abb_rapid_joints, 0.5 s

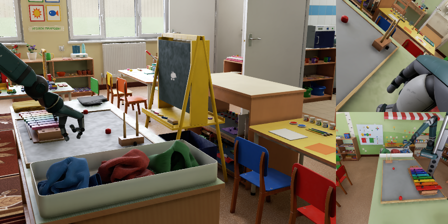R joints -59 8 128 6 12, 291 423 118, -8 10 -99, 65 76 2, 14, tips 16 26 124, 16 67 126, 6 43 74. Torso joints 471. Base. Camera 1027 -675 534, -31 92 -25, 95 32 0
MoveAbsJ [-58.7,7.6,127.7,5.7,11.7], vmax, fine, tool0;
g_MoveTo 13.9;
Set_thumb [15.5,26.5,124.5];
Set_index [15.6,67.5,125.8];
Set_middle [6.2,43.4,74.1];
Set_torso [470.8];
Set_base [0.0,0.0,0.0];

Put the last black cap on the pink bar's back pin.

MoveAbsJ [-58.6,7.6,127.8,5.6,11.6], vmax, fine, tool0;
g_MoveTo 14.0;
Set_thumb [16.0,25.8,124.5];
Set_index [15.5,67.1,125.8];
Set_middle [6.1,43.4,73.8];
Set_base [0.0,0.0,3.8];
